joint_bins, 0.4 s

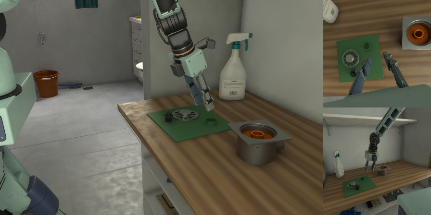R joints 20 48 45 110 97 -28 63, 589 152 121, 40 12 -91, 31 -95 0, 45. Torso joints 378. Camera 274 -663 449, 20 91 -37, 98 -22 -1

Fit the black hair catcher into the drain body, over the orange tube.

107 129 129 143 104 138 133 84 128
